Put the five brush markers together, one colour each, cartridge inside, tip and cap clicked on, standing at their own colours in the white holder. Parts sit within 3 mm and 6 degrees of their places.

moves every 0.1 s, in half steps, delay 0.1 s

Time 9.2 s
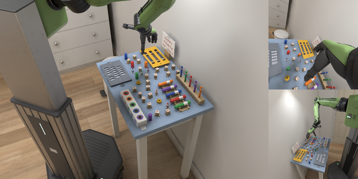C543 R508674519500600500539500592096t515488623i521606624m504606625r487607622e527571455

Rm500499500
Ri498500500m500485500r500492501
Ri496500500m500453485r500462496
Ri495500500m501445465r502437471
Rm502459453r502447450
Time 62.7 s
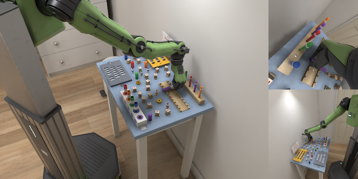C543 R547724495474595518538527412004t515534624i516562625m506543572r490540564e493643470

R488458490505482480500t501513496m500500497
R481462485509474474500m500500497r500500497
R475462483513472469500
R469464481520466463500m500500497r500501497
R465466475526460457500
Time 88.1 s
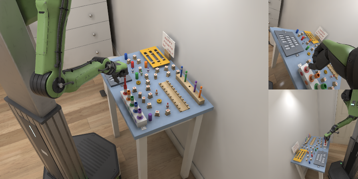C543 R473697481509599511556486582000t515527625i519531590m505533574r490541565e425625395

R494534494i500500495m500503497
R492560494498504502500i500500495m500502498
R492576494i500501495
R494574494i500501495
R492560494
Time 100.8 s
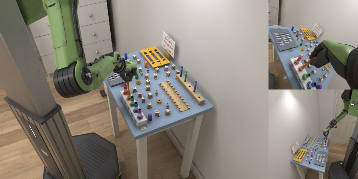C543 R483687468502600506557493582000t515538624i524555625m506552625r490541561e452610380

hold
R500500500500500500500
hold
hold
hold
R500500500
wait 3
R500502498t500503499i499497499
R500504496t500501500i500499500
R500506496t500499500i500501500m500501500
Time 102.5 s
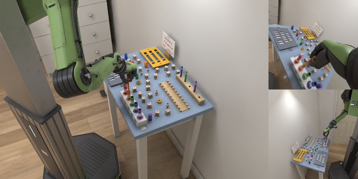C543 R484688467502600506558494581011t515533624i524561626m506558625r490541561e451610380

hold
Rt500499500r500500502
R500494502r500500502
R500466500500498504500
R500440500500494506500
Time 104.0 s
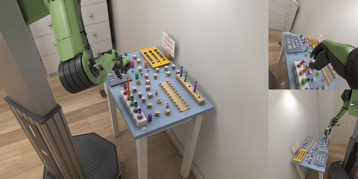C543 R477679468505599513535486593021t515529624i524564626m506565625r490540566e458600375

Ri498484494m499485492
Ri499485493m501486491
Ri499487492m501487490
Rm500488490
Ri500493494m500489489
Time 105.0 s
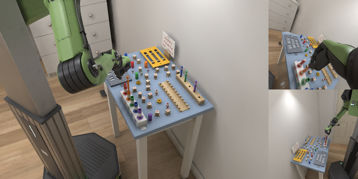C543 R477679468505599513535486593000t516527625i520535608m505529597r490540566e458600375

R500504500500502500500i500497495m501499493
R502522502500514500500i500497495m500499494
R502544506500524500500i500498495m500499494
R498552506500522500500i500498495m500500494
R496544506500516500500i500498495m500500494
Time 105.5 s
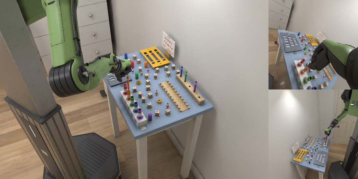C543 R477685469506599513545486588000t516527625i519532601m505529590r490540566e450606377

R498534504500510500500i500499495m500500494
R500526500498506500500i500499495m500500494
R500522498498504500500i500499495m500501494
R498532492i500499495m500501495
R498558490498508502500i500499494m500502495r500500501
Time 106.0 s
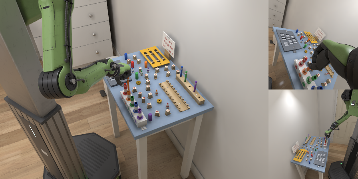C543 R477691471508599512551485585000t515527624i519531595m505530581r490540565e439614382

R498580490498512504500i500499494m500502495
R496594488498512504500i500499494m500502495
R495592484498510504500i500499495m500502496
R493572482i500500494m500503496
R489548482i500500495m500503496r500500502
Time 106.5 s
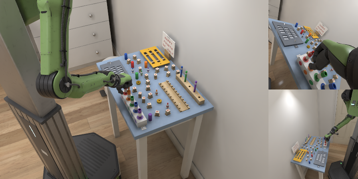C543 R477709471509599511556485581000t515528624i519531587m505534573r490541564e431624392

Ri500500495m500503496
R487520481i500501495
R487518481496504506500i500501495r500500503
R487518479
Rr500500502
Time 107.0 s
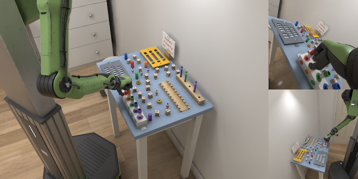C543 R478711472510599511556485581000t515529624i520532579m505537568r490541562e431626394

R485514477t500499500i500502515m500499516r500499505
R487496481500502506500t500500501i503523542m500518550
R489472486t500499500i504533543m501528553
R492444492502500506500t500501500i504530527
R496422496504498504500t500501499i502516508
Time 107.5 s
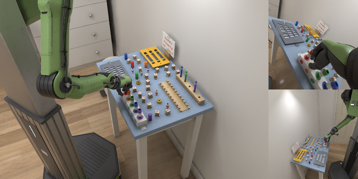C543 R477708471508599511557487581013t515528625i522557622m505556620r490540566e431624393

R494428496502494500500t501510497i500501500m500499500r500500498
R496446496502492498500t502520493i499492497m500491496r500500497
R498470498502494498500t500498501i500500501m500502501r500500501
Rt500497501i500501501m500502501r500500501
R500500500t499488504i501504502m500506503r500500502
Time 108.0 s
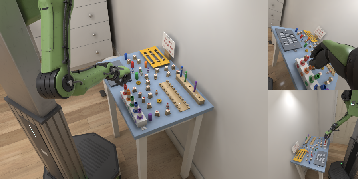C543 R476695470507599513553485584008t516538622i523562625m506560624r490540565e436616384

Rm500503501
B499500500
B490500500
B477500500
B467500499
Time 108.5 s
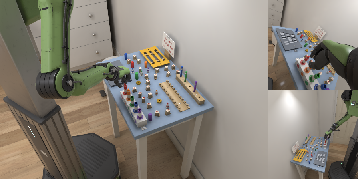C543 R476695469507599513553486584020t515529625i524564626m506564625r490540566e435616383

B468500498
B481500498
B498500490
B512500476
B521499458
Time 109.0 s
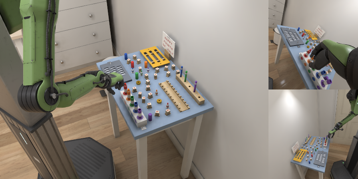C543 R469695458508599513554484582020t515529625i524564626m506565625r490540566e428616373

B527499447
B528499443
B524499450
B516500463
B507500484
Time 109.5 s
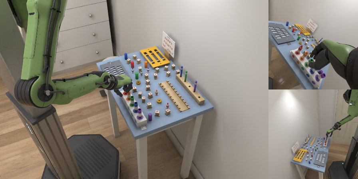C543 R479695453510599511568485571020t515529625i524564626m506565625r490540566e423616376

hold
hold
hold
hold
hold
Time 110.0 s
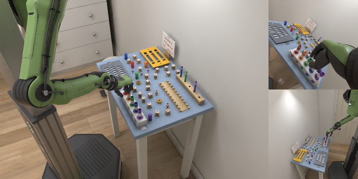C543 R479695453510599511569485571020t515529625i524564626m506565625r490540566e422616377

hold
hold
hold
R523502519500504498500
R550506538498510498500
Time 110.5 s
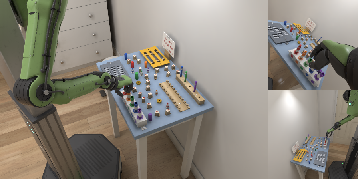C543 R480695453510599511569485570020t515529625i524564626m506564625r490540566e422616377

R576506557498514498500
R585508564496514498500
R589506570496514498500
R589506570496514500500
R591506568496514502500
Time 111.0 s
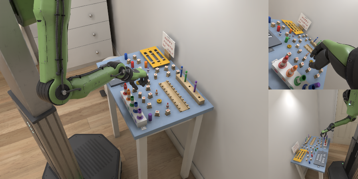C543 R499697468513599508577485562020t515529625i524564626m506565625r490540566e429630392

R591504568496514504500
R593502568496512504500
R591502566498512504500
R591502566498510506500
R591502566496510508500
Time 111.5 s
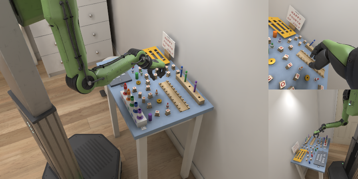C543 R522698486510599503584490553020t515529625i524564626m506565625r490540566e445641416

R593500566496510508500
R593500566496510508500
R591500566498508508500
R589500564498508508500
R584500557500506506500
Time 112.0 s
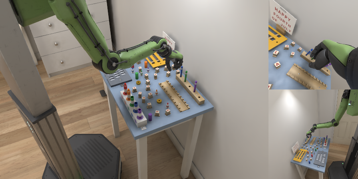C543 R545699504502600499588499547020t515529625i524564626m506565625r490540566e466639442

R572502549502504502500
R541508528502502500500
R514512507
hold
hold
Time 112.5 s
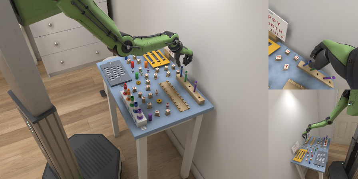C543 R556701512500600500590500544020t515529625i524564626m506565625r490540566e480630457

hold
hold
R500516502t500506500i500495500m500496500
R500530502500498500500t500507500i500494500m500495500
R498530502t500507500i500494500m500495500
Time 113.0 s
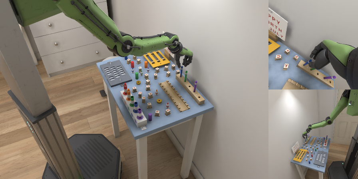C543 R556703512500600500590500544015t515532625i524561626m506563625r490540566e480630458

R500518500t500506500i500494500m500495500
R500508500t500505500i500494500m500495500
Rt500506500i500493500m500495500
Rt500503499i499498499m500499499
R500498500t500507497i499498498m500498498r500500498
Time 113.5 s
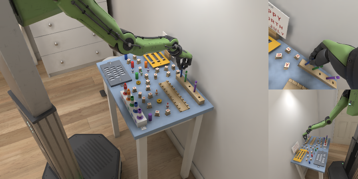C543 R556706512500600500589500545001t515538626i524553626m506557626r490540566e481629460

R500484500r500500497
R500466500500502500500t501507498i500497499m500496499r500500497
R500452500m500495499r500500497
R498444498500502500500
R490448490498502500500
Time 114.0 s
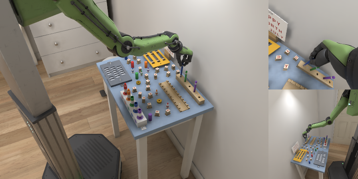C543 R556699512500600500590500544000t516540625i525553626m506557626r490540562e480630457

R477460477i499497499r500501498
R454474454498500498500
R433484433498498494500
R419490421500498492500
R417488421502498492500
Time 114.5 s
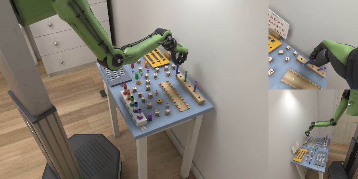C543 R546691501503600498590498544000t516540625i524553625m506557626r490541560e470637444

R419488421502496490500
R419488423502494490500
R419488423502494492500
R419486423502494494500
R419486423502492496500
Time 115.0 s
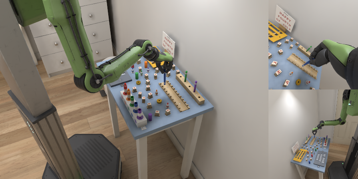C543 R526687481511599501587489547000t516540625i524553625m506557626r490541560e453640415

R421484425502492498500
R421484425502490500500
R419484425502488504500
R419484425500486506500
R421482427498484510500
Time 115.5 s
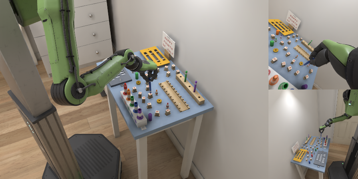C543 R507683461511599504583488555000t516540625i524553625m506557626r490541560e444626385

R427484433493484514500
R436486443493486514500
R461496466496494510500
R484506487
R498508498
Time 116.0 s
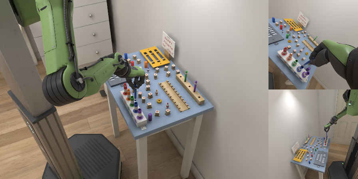C543 R492680447501600501577498563000t516540625i524553625m506557626r490541560e450604366

R500504500500502500500
R500502500
hold
hold
hold
R500504500496492496500
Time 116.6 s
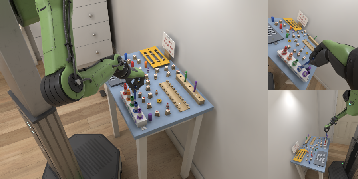C543 R492681447501600501578498563000t516540625i524553625m506557626r490541560e448605367

R500510500494484492500
R498510500496486494500
R498506500
R500506500500500500500
R500508502500502500500
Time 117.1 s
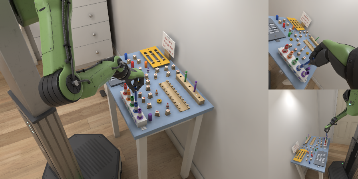C543 R492683447505600499573497569000t516540625i524553625m506557626r490541560e446606367

R500512502500504500500
R498514500500504500500
R498512500
hold
hold
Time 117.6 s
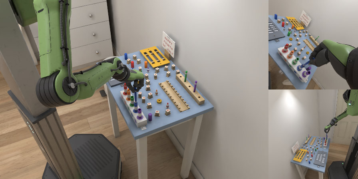C543 R492685447505600499574497567000t516540625i524552625m506556626r490541560e443609369

hold
R502500500500500500500
R500500500
hold
hold
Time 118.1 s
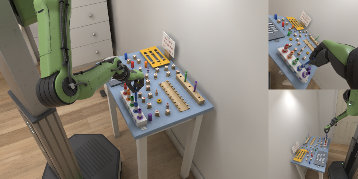C543 R492685447505600499574496567000t516540625i524552625m506556626r490541560e443609369

hold
R500500500
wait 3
R500502498t500505499i499499500
R500504496t500502499i500499500m500499499
R500506496t500499500i500501500m500501500
R500508498498502500500t500498500i500502500m500502500
R500510498t500497500i500504500m500504500
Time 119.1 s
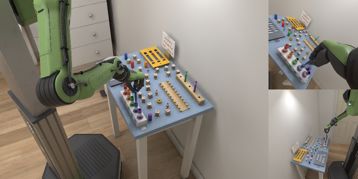C543 R492685447505600499574496567001t516539625i524553626m506557625r490541560e443609369

Rt500496500i500505500m500504500
Rt500491500i500511500m500510500r500499503
Ri500509500m500505500r500499504
Rr500500504
Rr500500503
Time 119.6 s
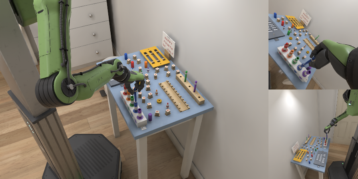C543 R492686447505600498575497566019t515530625i524563625m506566626r490540562e442610370

Rr500500502
hold
Rr500500501
hold
hold
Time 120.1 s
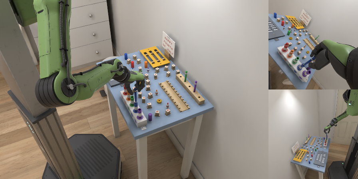C543 R492686447505600498575497567022t515528625i524565626m506565625r490540566e442610370

hold
hold
R500476500500498502500
R498454500502496504500
R494460502504486502500
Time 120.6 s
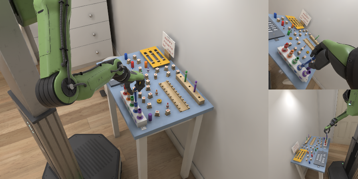C543 R492686447505600498575497566022t515528625i524565626m506565625r490540566e443608369

R486484503506476498500
R474496507514458495500
R466496507520448493500
R474496503514462495500
hold
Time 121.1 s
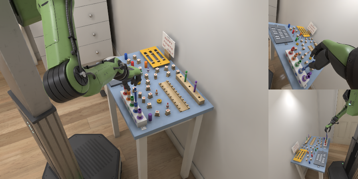C543 R487679448506599509554489584022t515528625i524565626m506565625r490540566e454596363

R500500502
hold
Ri497493500m498493500
Ri497484495m498485493
Ri498484495m499485493
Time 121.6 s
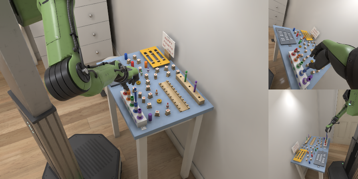C543 R486679448506599512548486587020t515528625i524564626m506564626r490540566e455594362

Ri498485493m500486491
Ri498487493m501487491
Ri499490494m501487490
Ri500494494m501488489
Ri501497496m500489488
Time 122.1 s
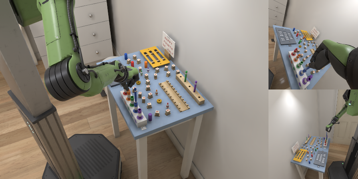C543 R486679448506599512548486587000t515528625i519540616m505540612r490540566e455594362

Ri500497496m500491489
Ri499497495m500495490
Rt499502499i500497495m500497492
Ri499497495m500497492
Ri500497495m500498493
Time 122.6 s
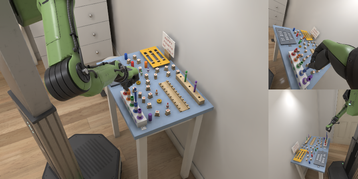C543 R486679448506599512548486587000t516527625i520535608m505530598r490540566e455594362

R500504502500504500500i499497495m500499494
R502522504500520498500i500497495m500499494
R502544508500536498500i500498495m500500494
R498552510500534500500i500498495m500500494
R496546510500524500500i500498495m500500494
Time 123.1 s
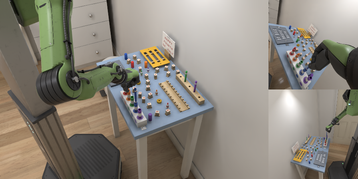C543 R487683449509599511559486580000t516527624i519532602m505529590r490540566e444603365

R500534506500512500500i500498495m500500494
R502526500500508500500i500499495m500500494
R500522498i500499495m501501494
R496532492498506502500i500499495m501501495
R494556488498510502500i500499494m500502495
